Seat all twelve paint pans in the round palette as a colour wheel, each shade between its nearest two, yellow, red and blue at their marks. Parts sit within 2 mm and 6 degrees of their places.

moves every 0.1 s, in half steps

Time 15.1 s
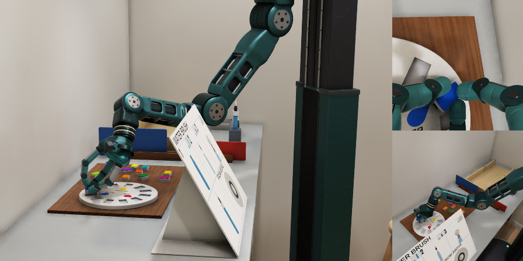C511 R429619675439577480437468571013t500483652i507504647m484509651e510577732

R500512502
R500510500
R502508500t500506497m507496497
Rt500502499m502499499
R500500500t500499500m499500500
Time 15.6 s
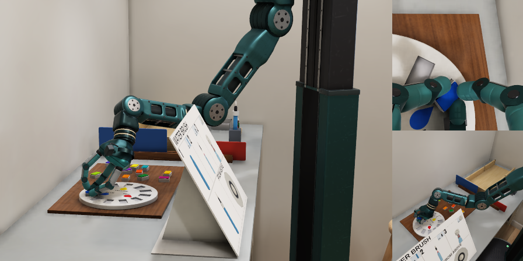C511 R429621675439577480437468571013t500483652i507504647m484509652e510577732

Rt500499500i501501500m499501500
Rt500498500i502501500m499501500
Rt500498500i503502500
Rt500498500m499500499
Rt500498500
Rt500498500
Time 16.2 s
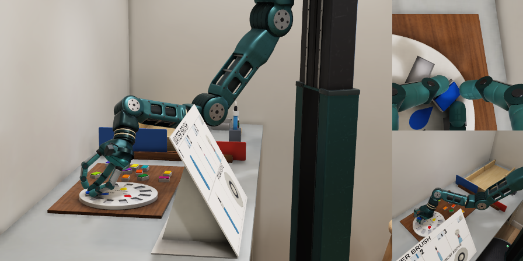C511 R429621675439577480437468571019t500480652i510506647m482511651e510577732

Rm501499500
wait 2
R500490500t500498501
R500480502
R499472512502502500500i503502502
R499470526502506498500t500497500i508505504m496502501
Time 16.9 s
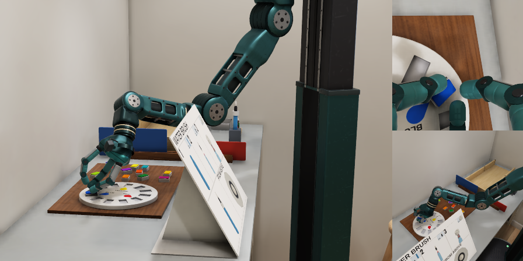C511 R429618675439577480437468571019t500478652i510506647m483510651e510577732

R499472550502512494500t500493500i513508504m492505501
R500476574503516490500i512507503
R499486598503520486500i508505502
R500498614503524484500t500498500
R499502620501524484500i502501501
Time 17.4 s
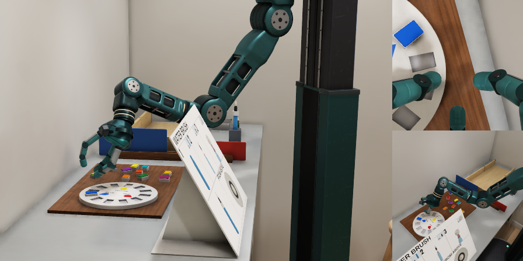C511 R429613695444582491445471579040t500471653i524514652m475514652e510580740

R499500618501524484500
R497500620501526484500
R497500620501526484500
R499502620501526484500
R497500620501524486500
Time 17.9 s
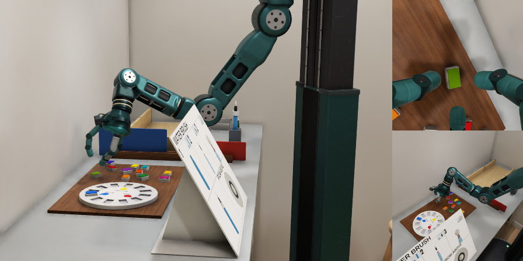C511 R428613731457590504463479591042t500470653i525514652m475515652e508581753

R497500620499524486500
R499502618497524484500
R498516604497522486500
R497526584499518490500
R499526556500512494500
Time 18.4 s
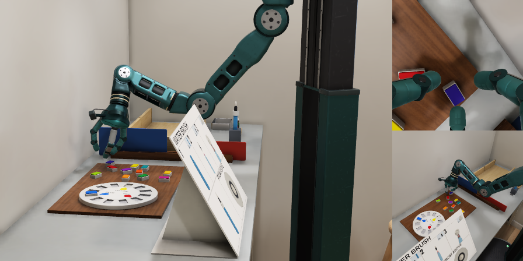C511 R428616759469595508479485597042t500471653i525514652m475515652e504578766

R500518532500508496500
R501510514
hold
R500500500
hold
hold
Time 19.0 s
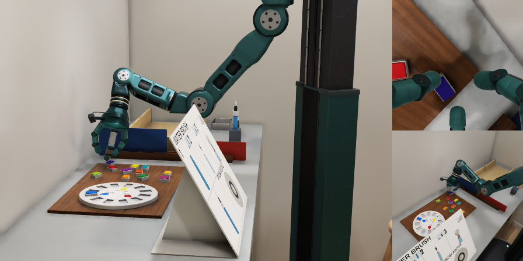C511 R428619765472596510483485597042t500471653i525514652m475515652e504578768

R500510498
R500520498500498500500
R500522498
R500518500t500503500i498499500m502499500
R500512500t500505500i496498500m504498500
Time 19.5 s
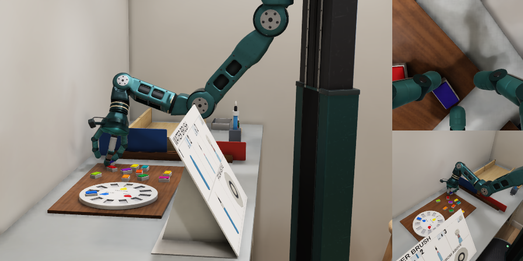C511 R427624765472596510483485597040t500472653i524514652m475514652e504578767

R500508500t500505500
Rt500502500i498499500m501499500
R500502500t500504498i495497498m505497498
Rt500507497i491495496m509495496
Rt500508497i490494496m511494496
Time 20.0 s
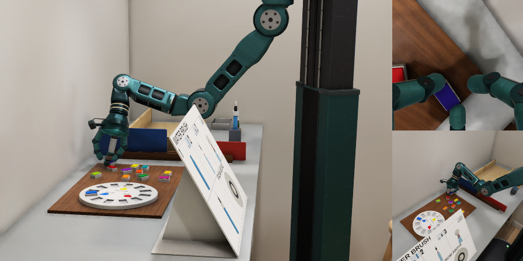C511 R427624765472596510483485597029t500476652i516510650m478513652e505578767

Rt500508497
R500500500t500508497m510494496
R500490500
R500480498t500507498i501500500m508495497
R501472490500502500500t500506498i502501501m507496497
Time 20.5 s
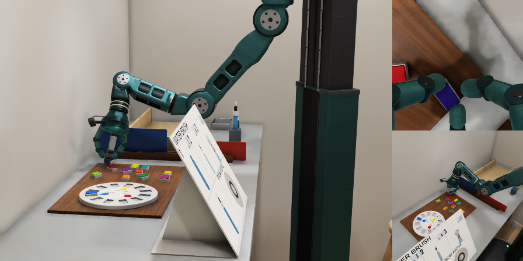C511 R428621765472596510483485597025t500476652i512507648m479512652e504578767

R501470476500504500500i503502501
R503468452500506500500t500505498m506497498
R502470428500508500500i503502501m505497498
R503474406500512500500t500504499
R504480394500514500500
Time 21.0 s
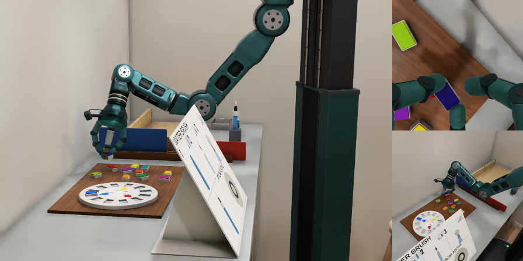C511 R429614747473596512491485598028t500476652i515509650m478513652e504579760

R504488386500514500500t500505498i499500500m507496497
R504496386500514500500
R504500386498514500500t500506498
R504500388498514502500m507496498
R504500386500514502500
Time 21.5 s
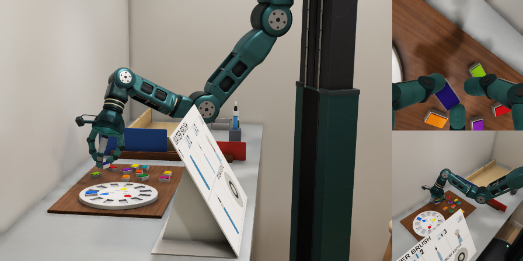C511 R430613716475596516505485599028t500476652i515508650m478513652e505577745

R504498386500514500500
R504498386498514500500t500505499m506497498
R504500388498514502500t500504499i502501501m505497498
R504500388500514502500t500503499m504498498
R504502390500514500500i503502502m503498499
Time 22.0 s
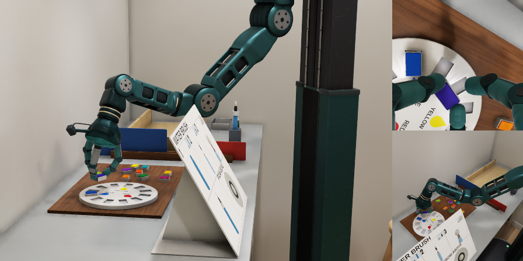C511 R432613688477596519517485597029t500476653i516509650m478513652e503569727

R503514402498512500500t500502499i503502501m503499499
R502526420498510502500i503502501m502499499
R501526446498506502500t500501499
R500518470t500502499
R501510490t500504499i498499499m505497498
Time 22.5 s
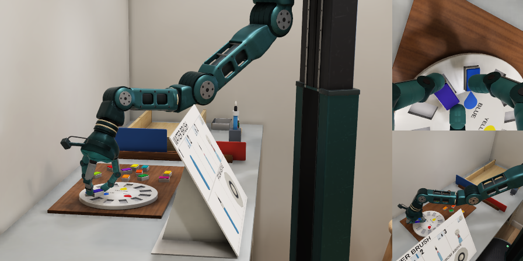C511 R433618668479596520525485596032t500475652i519511651m478513652e501558715

R500504498500500500500t500507498i495497498m508495497
Rt500508497i493496497m510495496
Rt500506497i495497498
Rt500504498i499500500m506497498
R498502502t500503499i503502501m505497498
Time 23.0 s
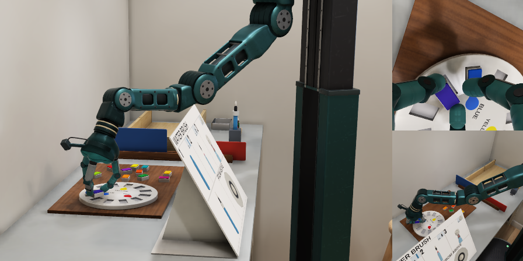C511 R433619668479596521525485596026t500476652i513508649m478512652e501558715

R498504502500498500500
R498506500
R498510500
R500510500t500505498i499500500m506497498
R500510500t500504499m505498499
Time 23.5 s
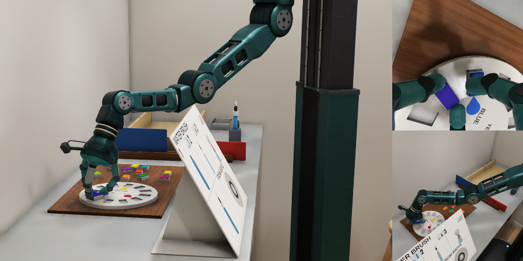C511 R432621669479596520524485596029t500475652i516509650m478512652e500557715

Rt500501500m502499500
R500502500t500499500i501501500m499500500
Rt500498500i502501500
Rt500498499i503502500m498501499
Rt500497500i503502501m498501500
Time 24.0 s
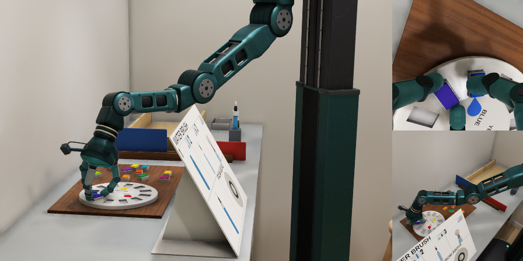C511 R433621668479596520524485596033t500473652i518510650m477513652e500557715

Ri503502500m497501500
Ri504503501m499501500
Ri505503501
Rt500499500
Ri502501501
hold
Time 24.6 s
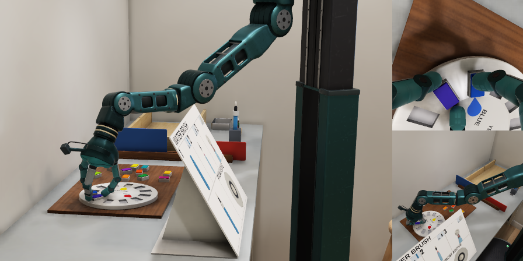C511 R433621668479596520524485596039t500472652i523513651m475514652e500557715

hold
R500490500t500499500
R500478502
R501472512i501501500
R505472526500502502500
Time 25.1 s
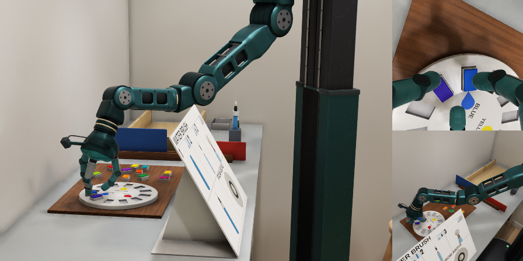C511 R433617670478596520524485596040t500470652i524514652m475514652e501559716

R509478551500506502500
R514484573502508500500i501501500m499500500
R517492597504508500500
R518498613504510502500
R519502619504510502500
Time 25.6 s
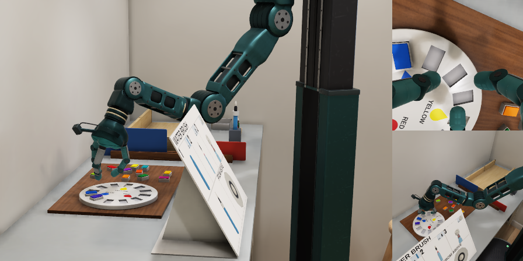C511 R437614694478595523532485594042t500470652i525514652m475515652e508574729

R521502619506510502500
R521502619506512502500
R519500619506512500500
R519500619504510500500
R520502615504510502500
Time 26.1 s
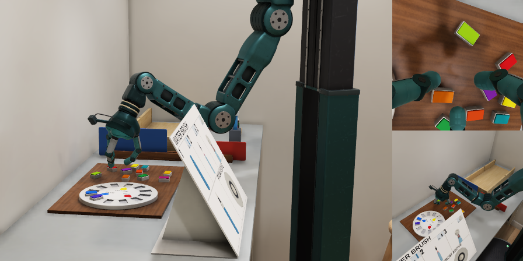C511 R441614723478594527540483590042t500470652i525514652m475515652e517585745

R518510603504510502500
R515516587504508500500
R509518559504506500500
R504516532
R501510514
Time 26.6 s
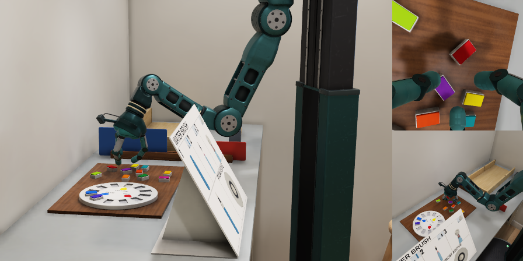C511 R444617744479593531546482587042t500470652i525514652m475515652e523589753

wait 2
R500500500
hold
R500502500
Re506490500
Re510480501
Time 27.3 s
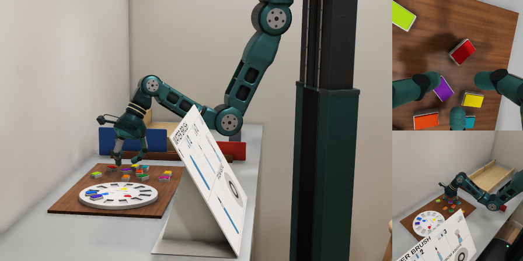C511 R444618744479593531546481587042t500470652i525514652m475515652e524589753

Re512472503
Re512470503
Re512468503
Re512470503
R500500500e510472503
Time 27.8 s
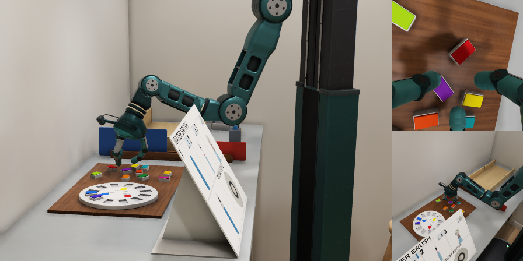C511 R445618744479593531546481587042t500470652i525514652m475515652e527581754

Re508474500
R500498500
Re502490500
hold
hold
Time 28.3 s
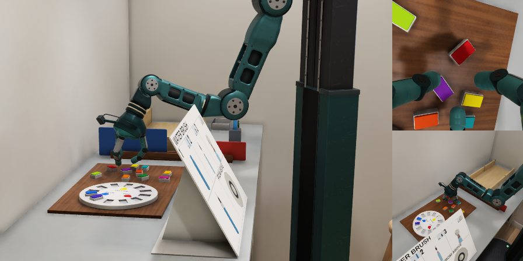C511 R444618744479593531546481587042t500470652i525514652m475515652e528576754

hold
hold
R500514500
R500526500
R502526500
R500520500t500502500i499499500m502499500
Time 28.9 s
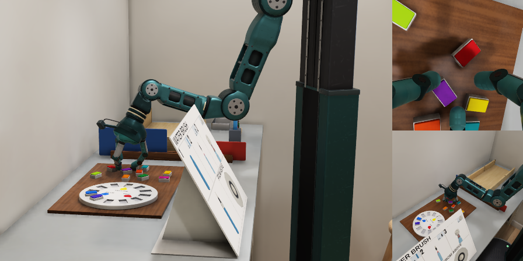C511 R445622744479593531546481587042t500470652i525514652m475515652e529577754

R500514500t500505500i497498500m504498500
R500506500
R500502500i497498500m503498500
Rm502499499
Rt500505498i495497498m506496497
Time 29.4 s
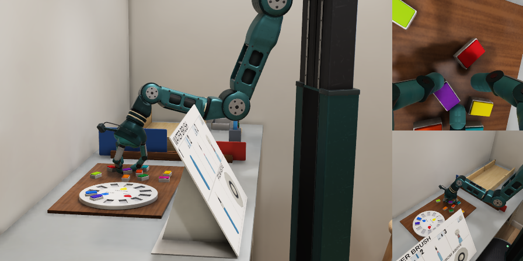C511 R445624744479593531546482587034t500474653i521512652m477513652e529577754

Ri495497498m507496497
Rt500507497i494496497m508495497
hold
R500490500
R500478498m508495497
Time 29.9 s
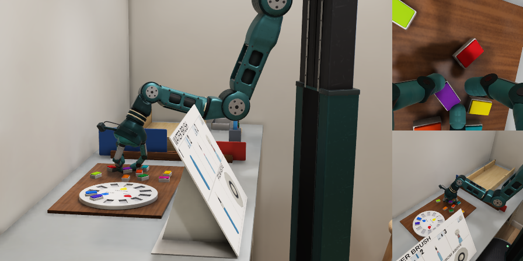C511 R445622744479593531546481587028t500476652i515509649m479512652e529577754

R499472488500496500500i499499500
R500470472500492500500t500507498
R497470446500486500500
R494470422502480498500i499499500m509495497
R494474397500474498500
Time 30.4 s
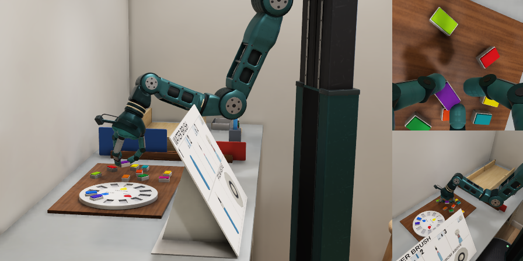C511 R444614730475593529534481592027t500476652i514508649m479512652e525575750

R495482380500470500500
R493492373500468500500
R493496373498466500500t500506498i502501501m507496497
R493498373498466500500t500505498m506496497
R493500373498466500500t500504498i503502501m506497498
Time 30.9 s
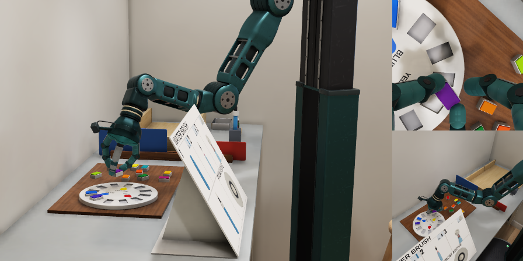C511 R442613695468593520504480598028t500476652i515509650m479512652e518569737

R493500373498466500500m505497498
R493502377498468500500
R492512389498472500500t500506498i499499499m508495497
R495520410498476500500t500508497i496498498m510494496
R497522440498482500500
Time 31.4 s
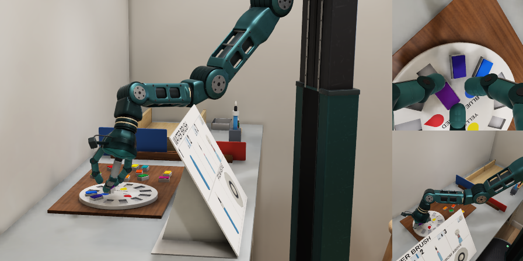C511 R441616666464593511479480596027t500475652i514508649m479512652e509555720

R496518468498490500500t500509497i496498499
R497510486m510494496
Ri499500500
Rt500507498i501501501m509495497
Rt500506498i503502501m507495497
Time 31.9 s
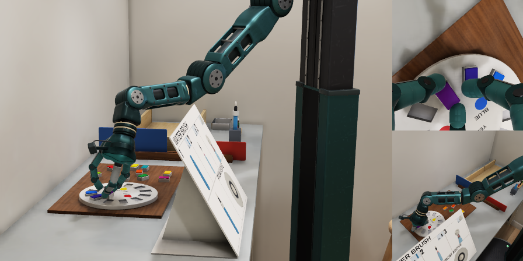C511 R441618663464593510476481595025t500476652i512507648m479512652e507550716

R500502502t500504499i505503502m505496498
R500506502t500503499i505503502m504497498
R502510500500500502500t500502499i505503502m503498498
R500510500
R500510500t500503499i501501501
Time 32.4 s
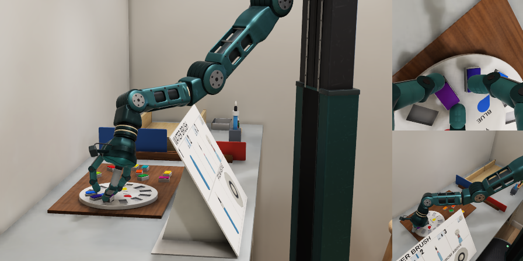C511 R441620663463592510476481595031t500475652i519511651m478512652e507551717

R500508500t500506498i497498499m507496498
R500508500
R500506500t500502499i499499499m502499499
Rt500499500i502501501m499501500
Rt500498500i504502501m498501500
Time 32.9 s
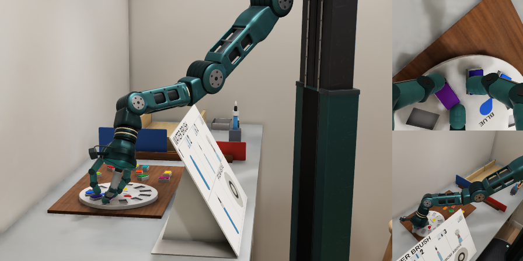C511 R441621663463592509476481595030t500475652i517510650m478513652e507550716

Rt500497500i504503501m498501500
Rt500497500i504502500m498501500
Rt500497500
R500500500
Rt500497501
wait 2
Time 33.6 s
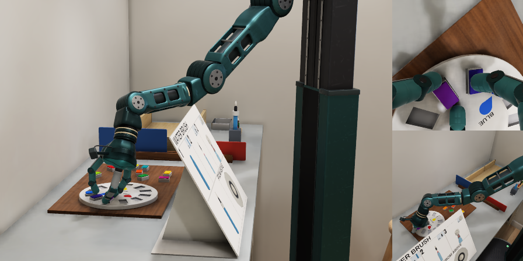C511 R441621663463593509476481595038t500472652i522512651m476514652e507550716

R500490500t500497501
R500480502
R501472510502502498500t500500499i502501501
R507468524506506496500t500501499i503502501
R515474549512510497500
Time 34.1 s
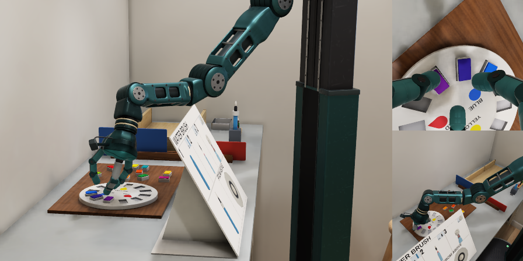C511 R442615667465593513478478595040t500470652i523513652m475514652e508553718

R522484573516514497500t500501500m499501500
R529492596518518497500
R534496610518522501500
R538498618516524509500i501501500
R537498620511524515500
